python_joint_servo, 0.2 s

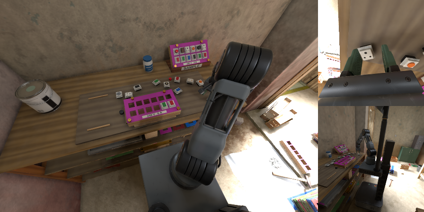R joints 42 29 105 1 46 -159, 398 -297 85, 1 1 -100, 89 46 1, 46. Torso joints 510. Base. Camera 9 145 677, 55 -17 -82, -30 -96 0
arm.servo_j([0.725, 0.502, 1.839, 0.015, 0.797, -2.779])
arm.gripper.move(0.046)
torso.move(0.510)
base.move(0.000, 0.000, 0.000)

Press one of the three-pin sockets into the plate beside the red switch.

arm.servo_j([0.772, 0.571, 1.763, 0.004, 0.801, -2.888])
